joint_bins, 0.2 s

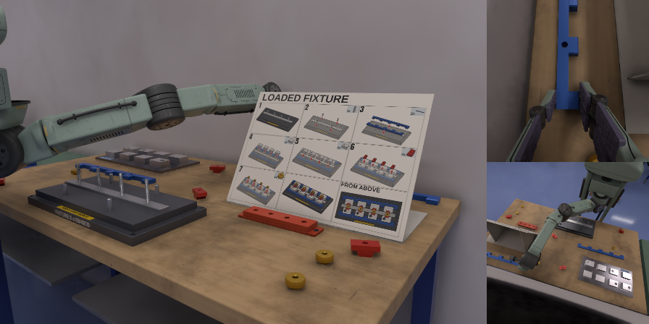R joints 40 105 -109 41 -94 87 86, 885 -350 888, 3 -46 -89, -100 -8 0, 34. Torso joints 596. Base. Camera -41 -961 1164, 73 65 -22, 67 -75 -2

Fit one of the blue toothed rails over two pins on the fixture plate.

127 129 128 132 128 130 133 0 128 128 128 128
